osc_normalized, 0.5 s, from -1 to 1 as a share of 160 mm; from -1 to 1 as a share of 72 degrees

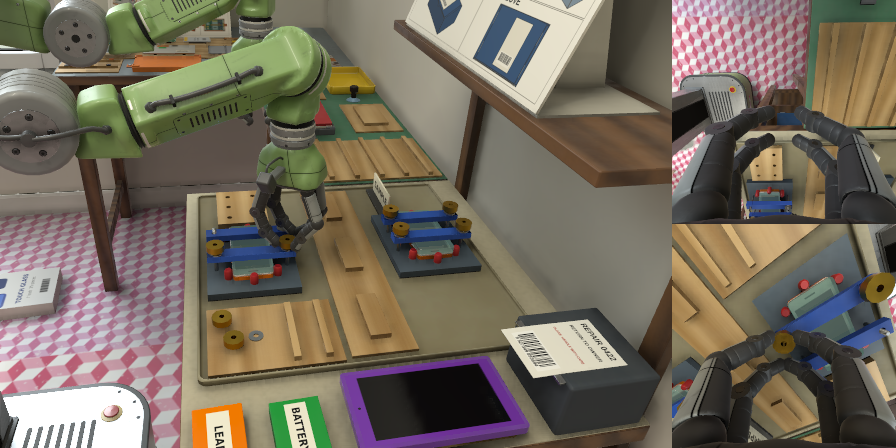R 514 -127 63, -1 0 -100, -85 52 1, 15, tips 19 -15 145, 18 16 146, -18 5 145, -18 -5 145. L 500 216 121, 0 0 -100, 100 -4 0, 21, tips 19 19 147, 18 -18 146, -18 -18 146, -18 18 146. Base. Camera 409 -824 512, 21 83 -52, 98 -21 5

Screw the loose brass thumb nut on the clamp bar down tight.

[0.001, 0.004, 0.013, 0.000, 0.000, 0.000, 0.60, -0.001, -0.095, 0.029, 0.003, 0.125, 0.043, 0.000, 0.132, 0.049, 0.000, -0.131, 0.049, 0.001, 0.002, -0.001, 0.000, 0.000, 0.000, 0.67, 0.000, 0.000, 0.000, 0.000, 0.000, 0.000, 0.000, 0.000, 0.000, 0.000, 0.000, 0.000, 0.000, 0.000, 0.000]
